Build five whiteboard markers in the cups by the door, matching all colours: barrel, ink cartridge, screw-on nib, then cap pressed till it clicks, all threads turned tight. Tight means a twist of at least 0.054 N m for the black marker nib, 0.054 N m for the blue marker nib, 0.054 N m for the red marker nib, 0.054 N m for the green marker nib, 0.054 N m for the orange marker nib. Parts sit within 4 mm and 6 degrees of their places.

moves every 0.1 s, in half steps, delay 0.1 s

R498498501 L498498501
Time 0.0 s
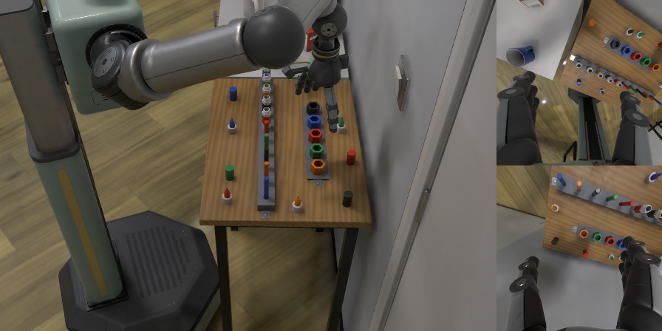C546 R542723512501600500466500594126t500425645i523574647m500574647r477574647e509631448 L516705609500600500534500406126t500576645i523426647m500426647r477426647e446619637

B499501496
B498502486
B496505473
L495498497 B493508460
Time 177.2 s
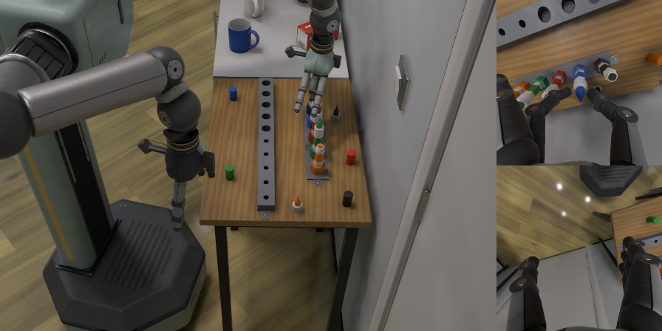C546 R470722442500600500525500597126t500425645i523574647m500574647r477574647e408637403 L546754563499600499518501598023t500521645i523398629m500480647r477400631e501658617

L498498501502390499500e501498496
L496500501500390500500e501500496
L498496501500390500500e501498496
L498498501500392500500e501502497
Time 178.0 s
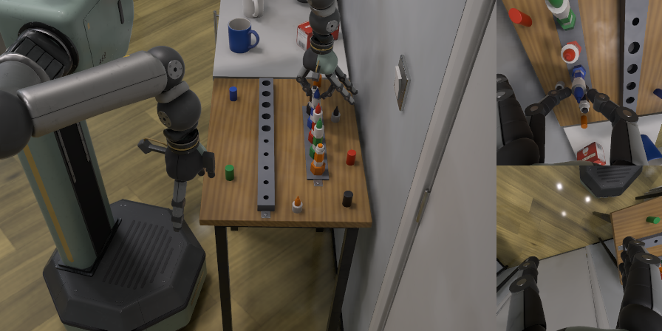C546 R470722442500600500525500597126t500425645i523574647m500574647r477574647e408637403 L546754563500600499402500520023t500521645i523398629m500480647r477400631e501658617

L499500503499476498500
hold
L498498501
Lt500498500m500502500r500498498
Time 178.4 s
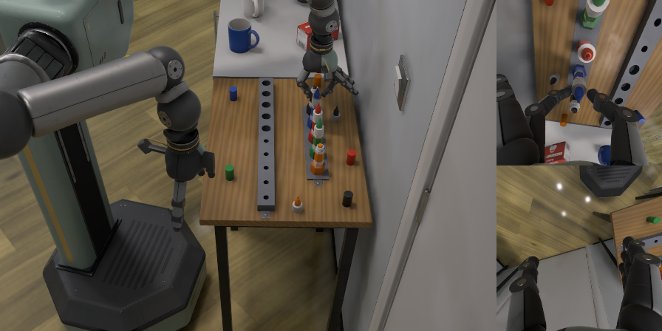C546 R470722442500600500525500597126t500425645i523574647m500574647r477574647e408637403 L546754563501600500400501491023t500521645i523398629m500480647r477400631e501659618

L498498501500502500500t500495500m500505500
L499498503500504500500
L499498503500504500500t500495500m500505500
L499498503500512500500t500497500m500502500
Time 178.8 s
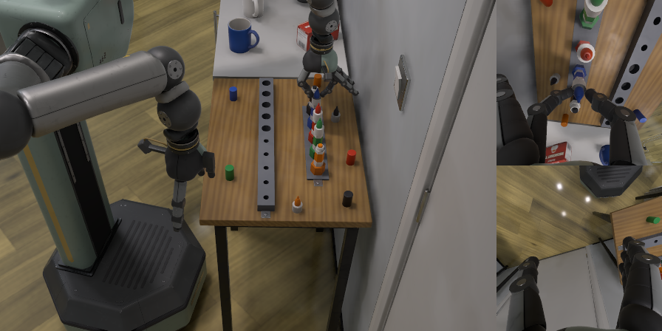C546 R470722442500600500525500597126t500425645i523574647m500574647r477574647e408637403 L546754563501600500400501493015t500517645i523398629m500484647r477400632e501659617

L498498501500552500500t500496499m500507498r500498498
L498500501500594500500t500492497i500503503m500513495r500501500e500480487
L498500501500614500500t500489495i500507506m500518492r500504503
L498498501500618500500i500508506r500506505
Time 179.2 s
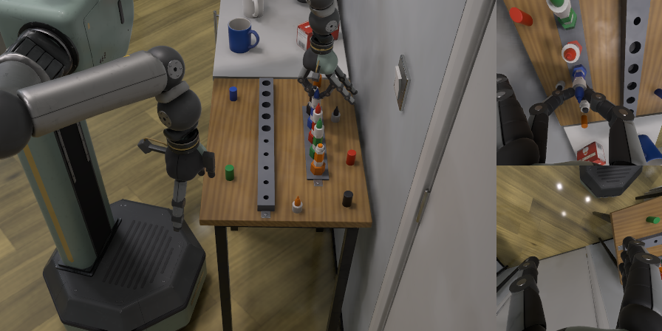C546 R470722442500600500525500597126t500425645i523574647m500574647r477574647e408637403 L546754563501600500413501550011t500516645i523400631m500486646r477404635e501656616

L497498503499618503500t500488495i500507506m500518492r500505504e498476486
L499498503500616500500i500506505r500503502
L498498501500616500500i500507504m500517493r500503502
L496498501500616500500
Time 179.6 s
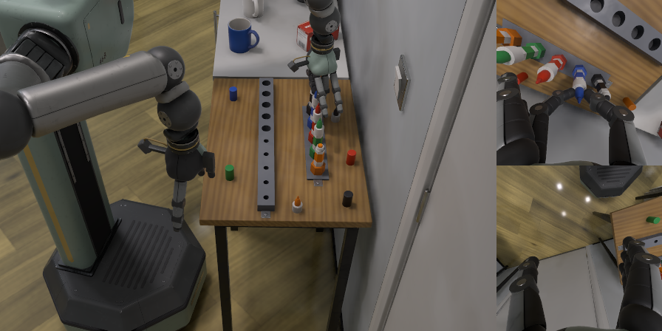C546 R470722442500600500525500597126t500425645i523574647m500574647r477574647e408637403 L546755563500600499472501596010t500515644i523407637m500487646r477409639e500652615

L499498503500618500500i500503502r500502501e501494489
L498498501500616500500e504506492
L498498501500618500500r500502501
L499498503500618500500r500504502e502502493
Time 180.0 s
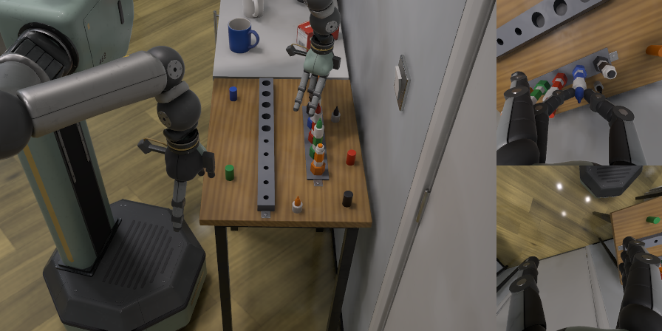C546 R470722442501600500525500597126t500425645i523574647m500574647r477574647e408637403 L546755563500600500565500576010t500515644i523414642m500487646r477412640e500649613

L498498501500618500500e503510497
L498500501500616500500r500504502
L498498501500618500500r500504502e502500493
L498498501500616500500e504512499
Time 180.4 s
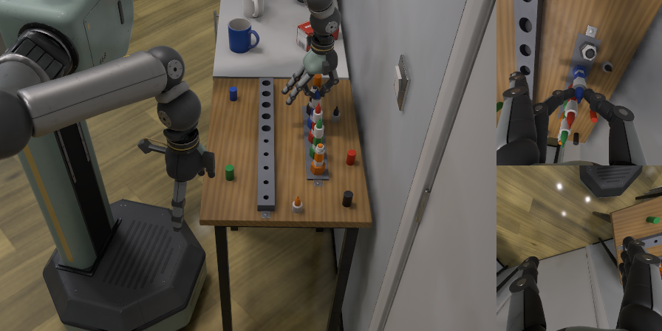C546 R470722442501600500525500597126t500425645i523574647m500574647r477574647e408637403 L546754563500600500600500498010t500515644i523414642m500487646r477416643e500650613

L499500503500616500500r500504502
L499498503500618500500e503504495
L498498501500620500500e503506497
L498498501498616501500r500502501e501502497
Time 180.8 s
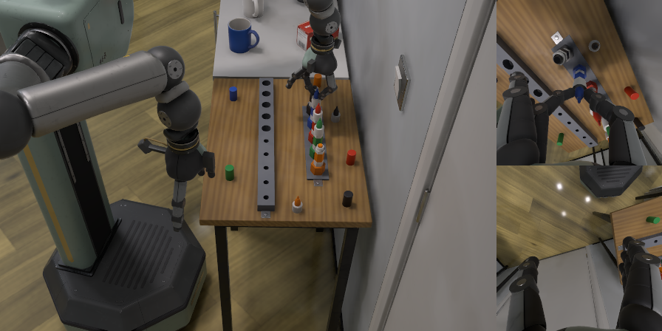C546 R470722442500600500525500597126t500425645i523574647m500574647r477574647e408637403 L546755563500600501561501421010t500515644i523413642m500487646r477420644e500651613

L498498501498616501500e501500496
L496498501500618500500e501500496
L496498501500618500500e501502497
L498498501500616500500
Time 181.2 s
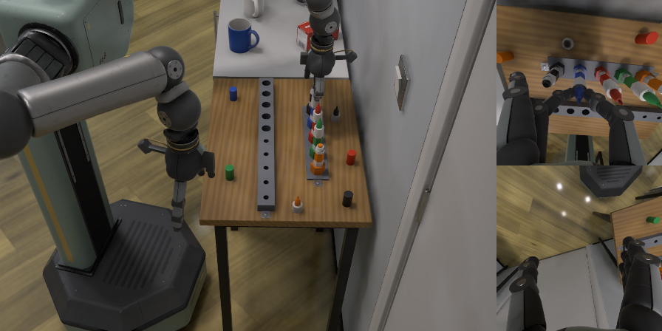C546 R470722442500600500525500597126t500425645i523574647m500574647r477574647e408637403 L546755563500600501478501402010t500515644i523413642m500487646r477421645e500650613

L498498501498616501500
L498498501498610501500
L497498503500568500500
L499498503500526500500
